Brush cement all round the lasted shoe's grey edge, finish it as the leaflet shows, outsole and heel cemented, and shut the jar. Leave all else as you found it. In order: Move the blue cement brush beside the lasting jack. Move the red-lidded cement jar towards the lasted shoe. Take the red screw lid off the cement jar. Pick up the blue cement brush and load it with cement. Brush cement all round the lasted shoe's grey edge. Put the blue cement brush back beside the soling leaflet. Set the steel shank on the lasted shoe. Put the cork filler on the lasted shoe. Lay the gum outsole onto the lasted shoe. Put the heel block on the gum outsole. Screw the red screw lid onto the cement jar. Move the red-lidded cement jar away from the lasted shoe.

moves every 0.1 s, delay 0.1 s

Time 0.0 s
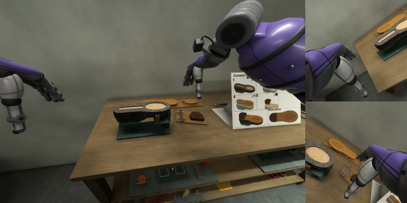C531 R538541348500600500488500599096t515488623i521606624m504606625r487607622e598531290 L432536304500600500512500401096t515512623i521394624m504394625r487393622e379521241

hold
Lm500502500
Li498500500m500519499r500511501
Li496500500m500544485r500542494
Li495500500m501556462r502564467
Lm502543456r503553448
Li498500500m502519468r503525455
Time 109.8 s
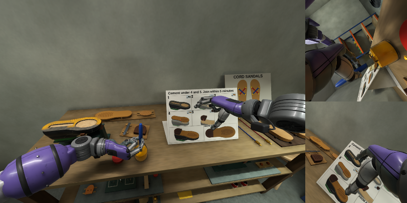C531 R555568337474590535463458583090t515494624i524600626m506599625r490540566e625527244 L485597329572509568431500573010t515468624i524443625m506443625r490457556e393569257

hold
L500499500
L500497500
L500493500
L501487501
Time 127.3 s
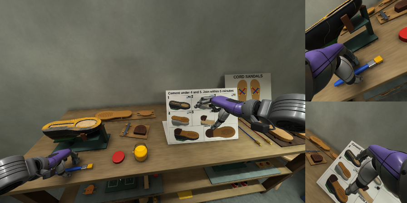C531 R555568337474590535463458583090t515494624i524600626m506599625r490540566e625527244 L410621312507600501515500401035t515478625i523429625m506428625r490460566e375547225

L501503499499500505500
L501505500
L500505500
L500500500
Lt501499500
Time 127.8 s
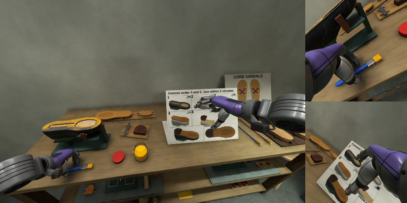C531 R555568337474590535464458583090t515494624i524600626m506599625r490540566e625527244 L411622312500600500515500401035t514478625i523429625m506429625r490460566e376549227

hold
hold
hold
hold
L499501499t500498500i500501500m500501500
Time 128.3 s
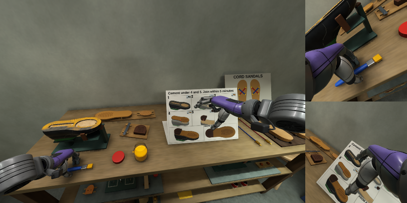C531 R555568337474590535464458583090t515494624i524600626m506599625r490540566e625527244 L411622312500600500515500401034t515478624i523429625m506429625r490460566e376549227

Lt500495500i500505500m500505500
hold
Lt499495500i500505500m500505500
Lt500494500i500505500m500505500
Li500505500m500505500
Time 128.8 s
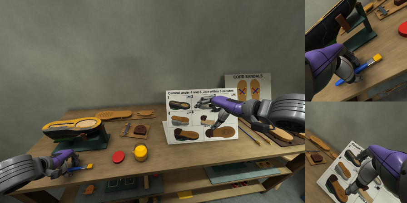C531 R555568337474590535464458583090t515494624i524600626m506599625r490540566e625527244 L410622311500600499516499401026t515475625i523433625m506434625r490460566e376548227

Lt500494500i500505500m500505500
L500502501t500493499i500505500m500505500
Lt500493499i500505500m500505500
Lt500492499i500505500m500505500
Lt500499500m500501500
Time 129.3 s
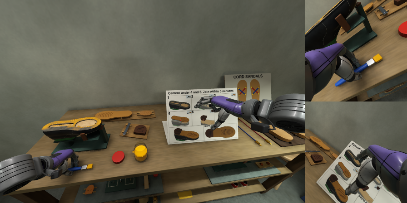C531 R555568337474590535464458583090t515494624i524600626m506599625r490540566e625527244 L410622311500600499516499401014t515469625i523441626m506441625r490460566e376548227

Lt500491497i500503498m500503498r500500499
Lt501484494i499506497m499506496r500500497
Lt502477492i498509496m499509495
Lt502479493r500500497
Lr500500497
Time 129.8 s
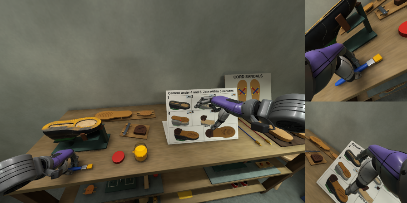C531 R555568337474590535464458583090t515494624i524600626m506599625r490540566e625527244 L410622311500600499515499401010t515467624i524442625m506442625r490460563e376549227

Lt502481493
Lr500500497e500504497
Le501508496
L500501500r500499497e502511495
Le502512494
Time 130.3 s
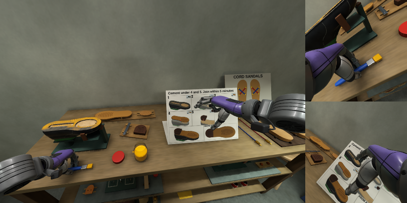C531 R555568337474590535464458583090t515494624i524600626m506599625r490540566e625527244 L410622311500600500516499401010t515467624i523442625m506442625r490460559e376550226

Le503514494
Lr500499498e504516494
Le504516493
Le506520492
Lr500498499e507522491
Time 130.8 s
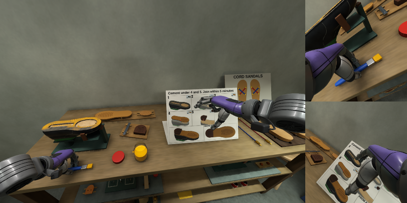C531 R555568337474590535463458583090t515494624i524600626m506599625r490540566e625527244 L410622312500600500516500401010t515467624i523442625m506442625r490458556e377557223

Le509525491
Le512528491
Le515532491
Le519535491
Le522537492
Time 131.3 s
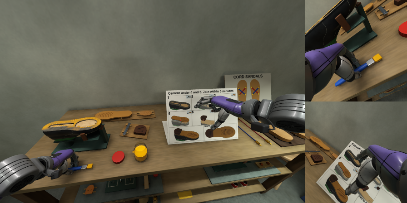C531 R555568337474590535463458583090t515494624i524600626m506599625r490540566e625527244 L410622312500600500515500401010t515467624i523442625m506442625r490456555e383570219

Le526537494
Le529538496
Le532536499
Le535536502
L500500500e533530504
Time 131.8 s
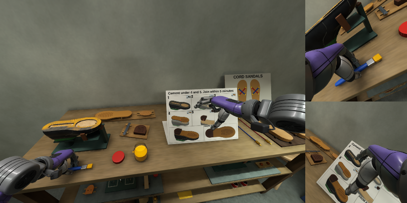C531 R555568337474590535464458583090t515494624i524600626m506599625r490540566e625527244 L410622311500600500515500401010t515467624i523442625m506442625r490456555e396589216

L500497500e521518504
L501491501
L502481501502502501500
L505473501504505501500
L511465501509511502500
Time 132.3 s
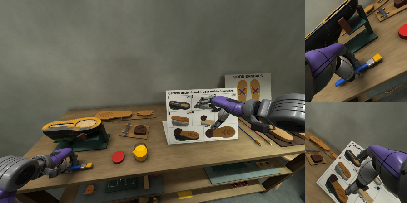C531 R555568337474590535463458583090t515494624i524600626m506599625r490540566e625527244 L411618311500600501515501401010t515467624i523442625m506442625r490456555e405596218

L519459502515518503500
L528453502522526505500
L534450503527532506500
L536450503529534508500e492491485
L535453504529533509500e491490490
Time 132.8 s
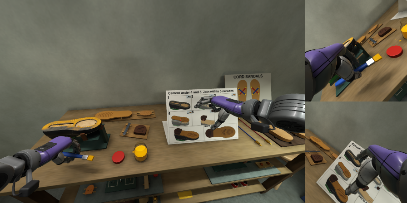C531 R555568337474590535464458583090t515494624i524600626m506599625r490540566e625527244 L422596314498595531478530407010t515466624i523442625m506442625r490456555e400592213

L534454504529532510500e487487496
L533454505529531511500e483483503
L532457505529530511500e484484511
L533461506529530511500e489489519
L536474508529530512500e501503526
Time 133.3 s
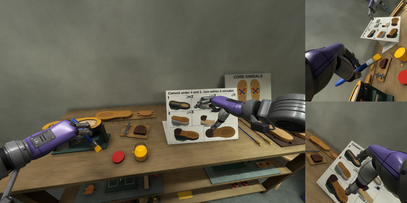C531 R555568337474590535464458583090t515494624i524600626m506599625r490540566e625527244 L440571317512568572428556459010t515466624i523442625m506442625r490456555e393585213

L540488510531530513500e515517534
L546507512532530514500e529529538
L552520513533531514500
L554526514532531514500
L550526513529528513500
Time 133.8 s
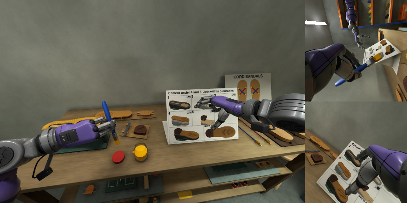C531 R555568337474590535463458583090t515494624i524600626m506599625r490540566e625527244 L463567323544530584413538532010t515466624i523442625m506442625r490456555e402593230

L543525511525524512500
L534522509520518510500
L521517506513512506500
L512512503507507504500
L504506501
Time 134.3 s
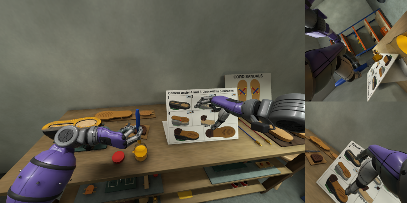C531 R555568337474590535464458583090t515494624i524600626m506599625r490540566e625527244 L485578327571508569430502572010t515466624i523442625m506442625r490456555e416598247

Lt501482494i498511496
hold
hold
L499503501
L499507500
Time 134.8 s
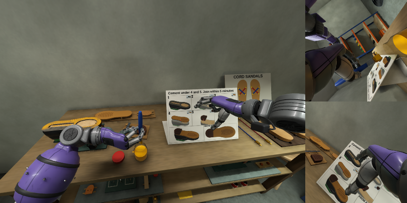C531 R555568337474590535464458583090t515494624i524600626m506599625r490540566e625527244 L486579328573508568432500573010t515467624i523442625m506442625r490456555e417598248

L499513500
L498519500
L498524500
L498525499
L498525500
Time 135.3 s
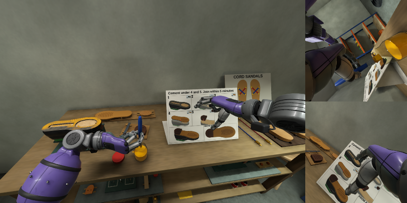C531 R555568337474590535463458583090t515494624i524600626m506599625r490540566e625527244 L485587328573508568432500573010t515467624i523442625m506442625r490456555e418600246

L498523500499499501500
L498516500
L499510499
L500504500
hold
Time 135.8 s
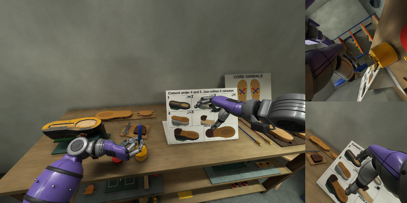C531 R555568337474590535463458583090t515494624i524600626m506599625r490540566e625527244 L484597327572509569431500572010t515467624i523442625m506442625r490456555e420602243

hold
L500499500
L500497500
L500493500
L500486501
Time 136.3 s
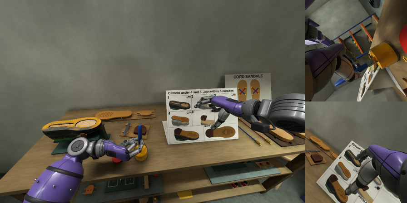C531 R555568337474590535463458583090t515494624i524600626m506599625r490540566e625527244 L484597328572509569431500572010t515467624i523442625m506442625r490456555e420602243

L501480501
L502476501
L502473502e494493509
L501473502e493492509
L501477501e495494508
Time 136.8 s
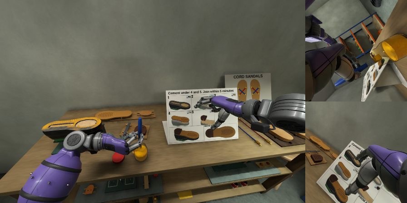C531 R555568337474590535463458583090t515494624i524600626m506599625r490540566e625527244 L485586328572510569431500572010t515467624i523442625m506442625r490456555e418599246

L501483501e498496506
L501490501e499498504
hold
L500499500500500499500
hold
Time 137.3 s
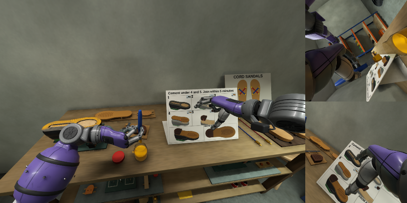C531 R555568337474590535464458583090t515494624i524600626m506599625r490540566e625527244 L485579329572510569431500572010t515467624i523442625m506442625r490456555e416597249

L500499500
L497494501
L493487502
L486475503
L480466505500499500500
